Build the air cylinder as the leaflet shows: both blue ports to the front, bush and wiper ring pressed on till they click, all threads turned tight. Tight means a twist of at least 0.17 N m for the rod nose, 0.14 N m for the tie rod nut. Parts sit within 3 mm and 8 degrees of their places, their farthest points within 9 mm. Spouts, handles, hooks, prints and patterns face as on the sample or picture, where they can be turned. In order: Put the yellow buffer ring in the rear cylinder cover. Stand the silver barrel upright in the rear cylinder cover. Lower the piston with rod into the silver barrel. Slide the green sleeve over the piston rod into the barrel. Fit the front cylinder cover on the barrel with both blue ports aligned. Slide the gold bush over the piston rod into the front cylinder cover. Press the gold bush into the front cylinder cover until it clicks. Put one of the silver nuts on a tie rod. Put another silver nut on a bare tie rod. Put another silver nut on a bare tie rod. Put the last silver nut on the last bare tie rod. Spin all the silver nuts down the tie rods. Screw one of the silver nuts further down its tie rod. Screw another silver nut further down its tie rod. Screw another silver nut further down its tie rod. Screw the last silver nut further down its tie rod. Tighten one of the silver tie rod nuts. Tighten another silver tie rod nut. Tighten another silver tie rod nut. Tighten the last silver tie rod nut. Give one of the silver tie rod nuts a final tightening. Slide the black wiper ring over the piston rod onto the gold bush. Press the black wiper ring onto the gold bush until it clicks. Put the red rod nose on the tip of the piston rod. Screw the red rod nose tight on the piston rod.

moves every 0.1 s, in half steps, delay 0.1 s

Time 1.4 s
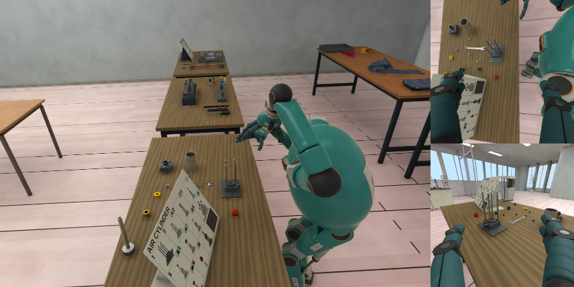C530 R538692583434506425425495566126t500425646i512574647m488574647e633737628 L539626482485590542599516500126t500575645i512426647m488426647e573623408

hold
R500492500e505486510 L502494500e472506496
R502474500500500502500e512460525 L504478498500500502500e434506493
R502456498502500502500e516436531 L506458496502500504500e430490497
R500446498502500502500e514426529 L506448496e464468499
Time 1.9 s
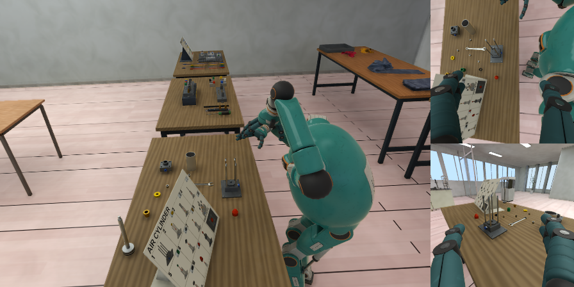C530 R538688583434506425425494566126t500425646i512574647m488574647e634734631 L540623482484589542598517500126t500575645i512426647m488426647e566624407

R502444500e512426523 L506446498e498452498
R502454500e515436511 L504454500500500500500e512450495
R500462500500500500500e516440503 L500460500e523448492
R500470500e518442499 L496466502e533446490
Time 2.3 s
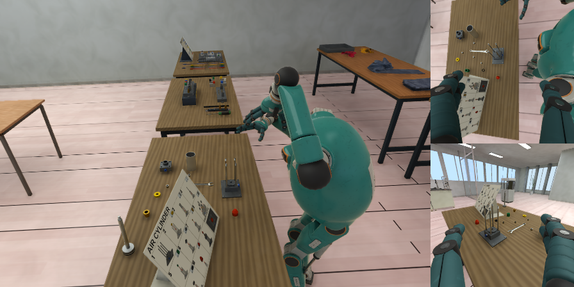C530 R538675582434505425425492566126t500425646i512574647m488574647e637715636 L541610481483589542598518500126t500575645i512426647m488426647e565612406

R498484500498500496500e521450493 L490480503500500498500e537446491
R498506502e517472493 L486498505498500496500e518468495
R498512502 L490506503
R498510502500500498500
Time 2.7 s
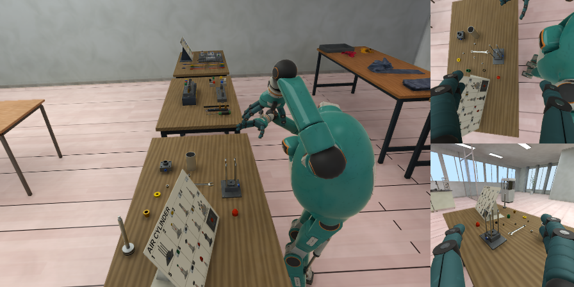C530 R538674583434506425425494566126t500425646i512574647m488574647e640708635 L539608482485590542599516500126t500575645i512426647m488426647e571604405

hold
hold
R502496498500500500500
L496498500502498500500
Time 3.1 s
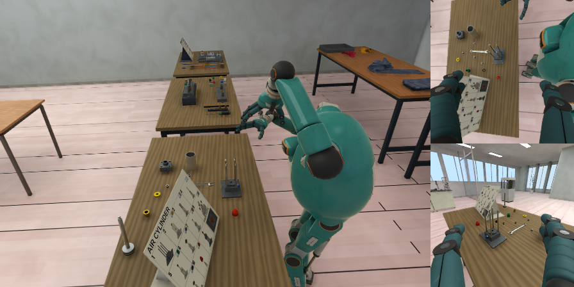C530 R538674583434506425425495566126t500425646i512574647m488574647e641708636 L539608482485590542599517500126t500575645i512426647m488426647e569605405

L480498495504492498500
L463498489508486499500
L445500484514478499500
L425502481518472497500
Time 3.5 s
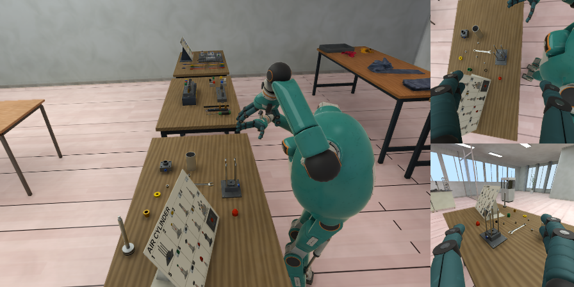C530 R538674583434506425425495566126t500425646i512574647m488574647e641708636 L533608481482588545598515508126t500575645i512426647m488426647e568606405

L405506477520466495500
L389514476521460493500
L375524477521454489500e452544503
L365536482521450487500e437552512
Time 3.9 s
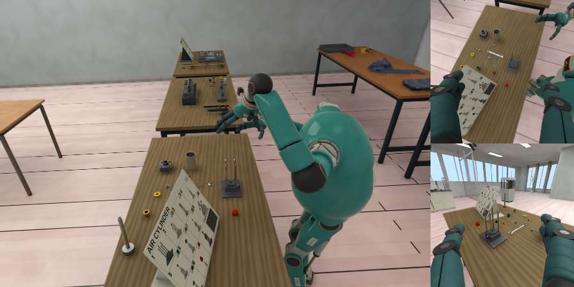C530 R538674583434506425425495566126t500425646i512574647m488574647e641708636 L511610476473581552593507537126t500575645i512426647m488426647e559615403

L354550494519450487500e426556523
L347568503515448485500e419554534
L350574517511448487500
L359580534505450488500
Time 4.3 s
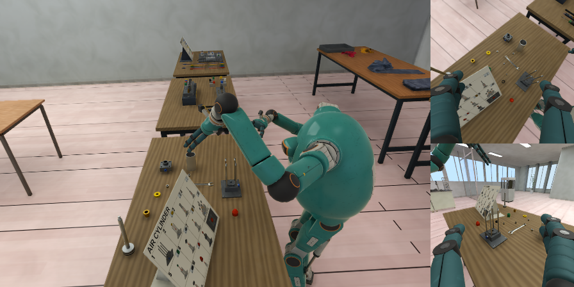C530 R538674583434506425425495566126t500425646i512574647m488574647e640708636 L479623474463578550572490569126t500575645i512426647m488426647e544627408

L368582549499450492500
L377582563492452495500e428524581
L391574572488456501500e436514588
L406560579485462509500e443506590
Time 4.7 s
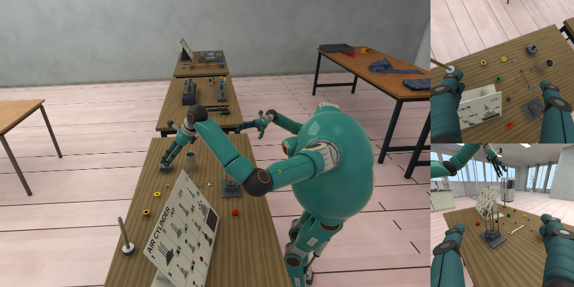C530 R538674583434506425425494566126t500425646i512574647m488574647e640708636 L447643487452582531539489591126t500575645i512426647m488426647e523635429

L418552584483466515500e449504595
L430528583482470523500e461494593
L444510582482474527500e469488592
L456498579482480529500e478486587
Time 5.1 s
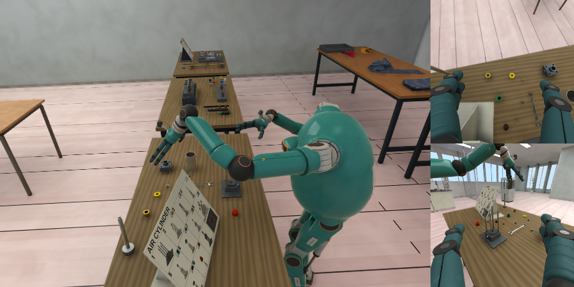C530 R538674583434506425425494566126t500425646i512574647m488574647e640708636 L433651502439579510520503598126t500575645i512426647m488426647e515635444

L465490572484484529500e484486577
L473476562486488529500e491484566
L482478553488492525500e494488554
L487480543492494522500e497490540
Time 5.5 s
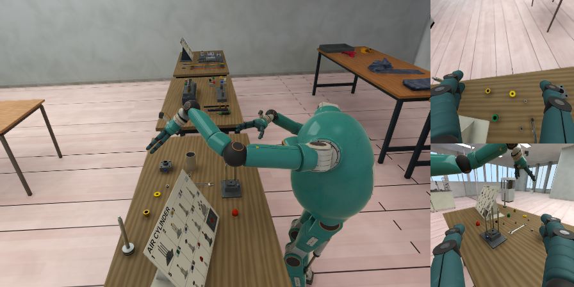C530 R538674583434506425425495566126t500425646i512574647m488574647e641708636 L425648516425565493506517598126t500575645i512426647m488426647e512632462

L492484529495496516500e500492528
L497490514497498508500
L500494504500500504500
hold
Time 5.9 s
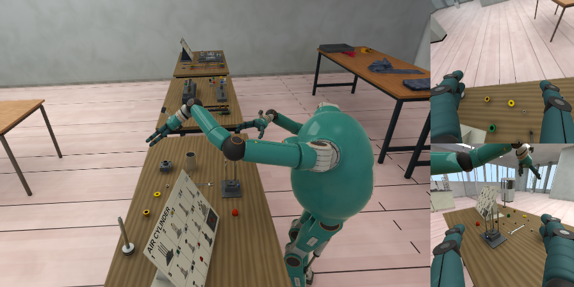C530 R538674583434506425425495566126t500425646i512574647m488574647e640708636 L423645522419557489502521598126t500575645i512426647m488426647e511630468

hold
hold
L500516500t500495500i500505500m500505500
L500538500t500488500i500512500m500512500
L500566500t500488500i500512500m500512500
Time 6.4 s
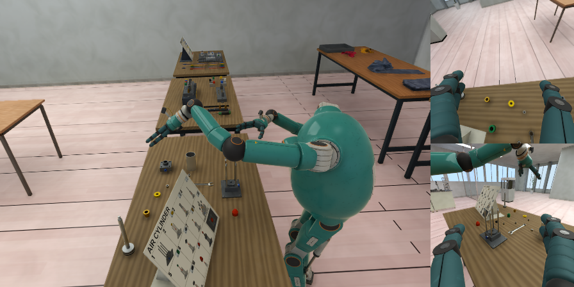C530 R538674583434506425425495566126t500425646i512574647m488574647e640708636 L423646522419557489502521598126t500574646i512427647m488427647e511631468

L500586500t500490500i500511500m500511500
L500604500t500493500i500511500m500511500
L500608500t500495500i500511500m500511500
L502610500t500495500i500511500m500511500
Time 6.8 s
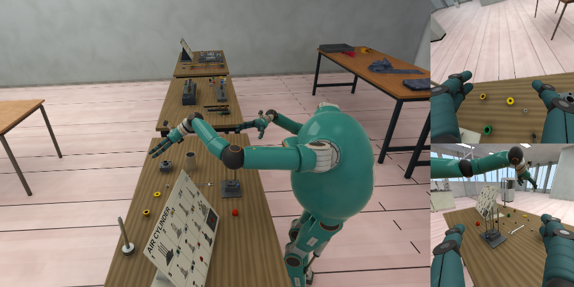C530 R538674583434506425425495566126t500425646i512574647m488574647e640708636 L423664521419557489502521598101t500560646i512442647m488442647e510639466

L502610500500502500500t500494500i500511500m500511500
L500610502t500492500i500511500m500511500
L500608502t500492500i500511500m500511500
L502606500t500491500i500511500m500511500
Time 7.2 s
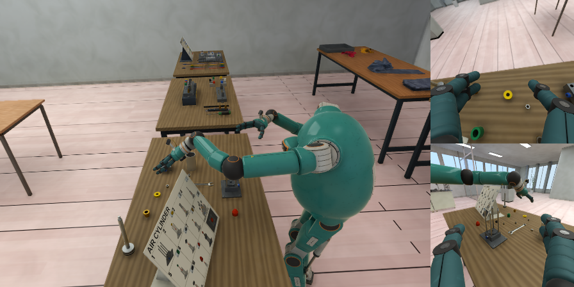C530 R538674583434506425425495566126t500425646i512574647m488574647e640708636 L423688522419557490502521598081t500553646i512456647m488456647e511651465

L502596500t500491500i500505500m500505500
L500572500t500491500i500505500m500505500
L500548500t500491500
L500522500t500498499i500503499m500503499
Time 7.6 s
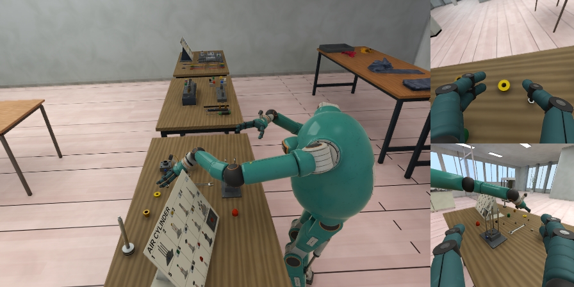C530 R538674583434506425425495566126t500425646i512574647m488574647e640708636 L424709521419557489502521598061t500542646i512464647m488464647e512661467

Lt500487498i500512498m500512498
L500500500t500497500i500502500m500502500
Lt500486498i500508499m500508499
L498502500t500500501i500497501m500497501
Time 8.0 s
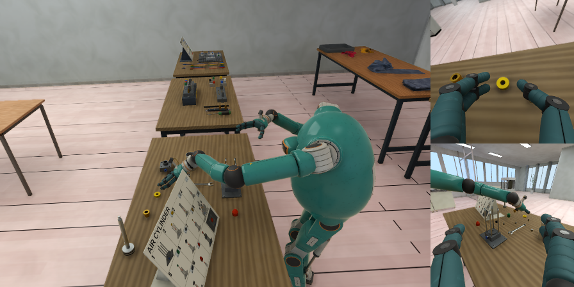C530 R538674583434506425425495566126t500425646i512574647m488574647e640708636 L424712522419557489502521598044t500533645i512472646m488472646e512663468

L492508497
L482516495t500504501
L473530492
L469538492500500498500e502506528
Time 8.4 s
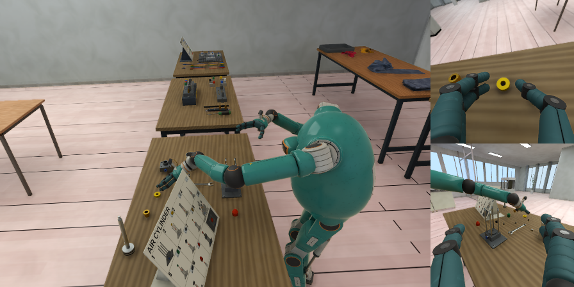C530 R538674583434506425425495566126t500425646i512574647m488574647e640708636 L422713521419557489502521598045t500532646i512470647m488470647e512664469

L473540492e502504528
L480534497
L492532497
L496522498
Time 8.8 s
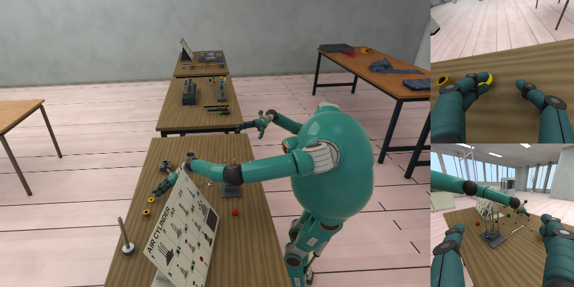C530 R538674583434506425425495566126t500425646i512574647m488574647e640708636 L416722519419558489502521598046t500532646i512470647m488470647e513666475

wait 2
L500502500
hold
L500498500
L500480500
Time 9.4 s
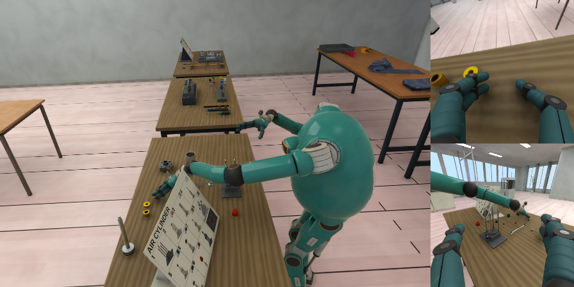C530 R538674583434506425425495566126t500425646i512574647m488574647e640708636 L415724519419558489502521598045t500532646i512470647m488470647e513667476

L500454500e491468485
L498424500502502496500
L500406498503502492500
L500394498503502490500
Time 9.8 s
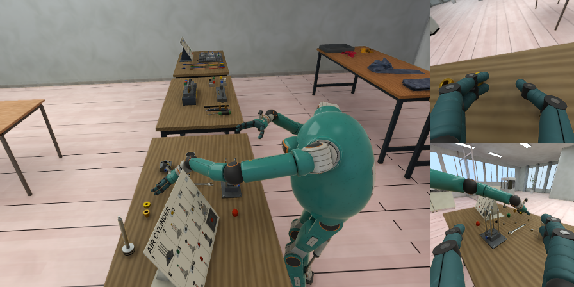C530 R538674583434506425425495566126t500425646i512574647m488574647e640708636 L415715519420559490503521598045t500532646i512470647m488470647e512661473

L500394498503502490500
L502394496503502490500
L507392492503502490500
L517396483501502490500
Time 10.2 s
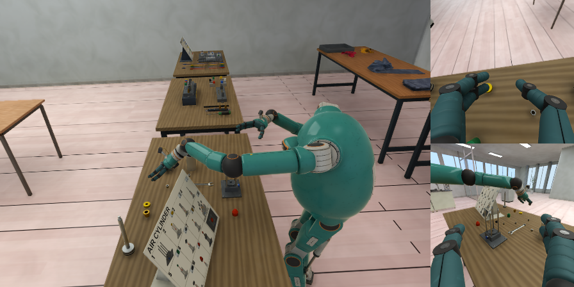C530 R538674583434506425425495566126t500425646i512574647m488574647e640708636 L416692519424564493506518598045t500532646i512470647m488470647e510648468

R500500500 L530402474503502490500
L545412463503502488500
L555422454503502488500
L564436448503504488500
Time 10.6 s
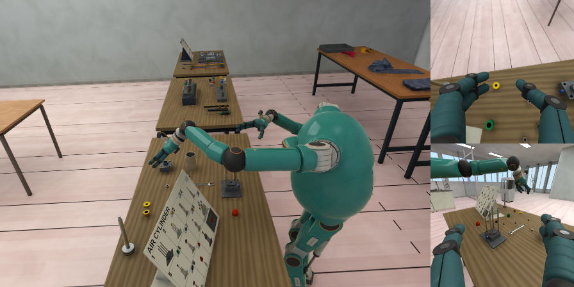C530 R538674583434506425425495566126t500425646i512574647m488574647e640708636 L422671514429570496509515598045t500532646i512470647m488470647e511636459

L570444443503504486500
L575454439503502486500
L577462437503502488500
L581466436503502490500
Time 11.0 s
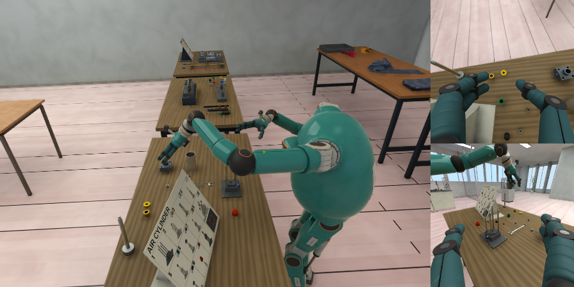C530 R538674583434506425425495566126t500425646i512574647m488574647e640708636 L438658502435576500513512598045t500532646i512470647m488470647e517629442

L579468435503500490500
L579468435503500488500
L579468435503502488500
L579468435503502488500
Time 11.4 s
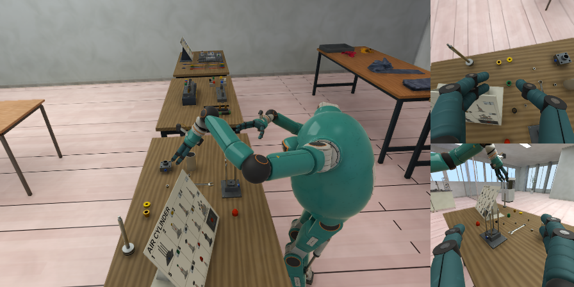C530 R538674583434506425425495566126t500425646i512574647m488574647e640708636 L456650488441580502516509598045t500532646i512470647m488470647e527624426

L579470437503502488500
L581472438503502486500
L585476438503504484500
L587484440503504484500
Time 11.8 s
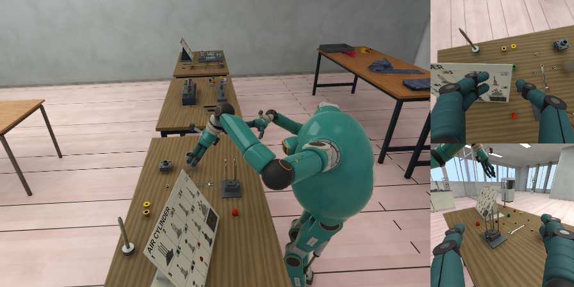C530 R538674583434506425425495566126t500425646i512574647m488574647e640708636 L474643474447585505518505598045t500532646i512470647m488470647e542620412

L588492444503502488500
L590506450501502490500
L585516458501502492500e591496462
L570522469501500492500e574500473
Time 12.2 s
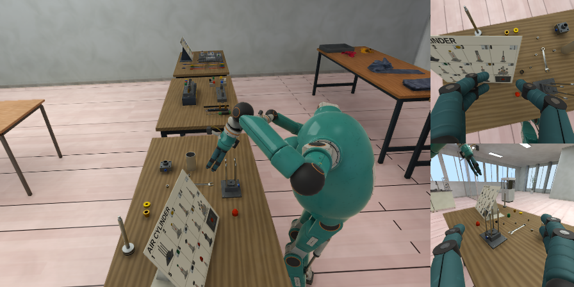C530 R538674583434506425425495566126t500425646i512574647m488574647e640708636 L493642462455589508521502598045t500532646i512470647m488470647e561616402

L549522483502500494500
L525516492
hold
L500500500
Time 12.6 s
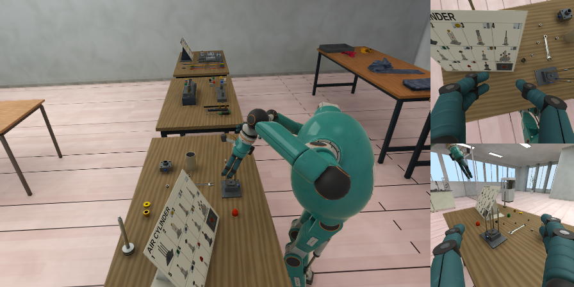C530 R538674583434506425425495566126t500425646i512574647m488574647e640708636 L505646458458590509521500598045t500532646i512470647m488470647e574616398

hold
R500496500
R500482500
R500464500
